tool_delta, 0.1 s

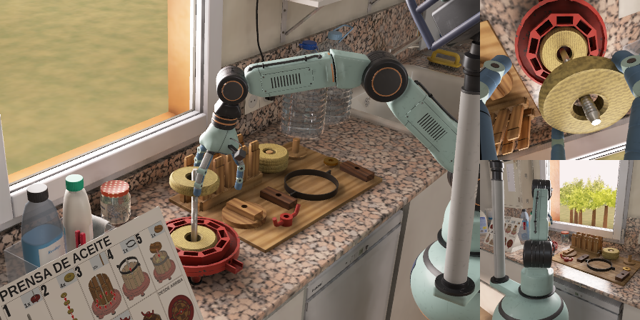R -38 823 1515, -17 99 -1, -98 -17 -5, 127, tips 0 -69 150, 65 33 148, -64 33 148. Base. Camera 1060, 2 45 89, 100 -4 0

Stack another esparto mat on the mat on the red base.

R500492545500500500485t500500500i489498502m511498502
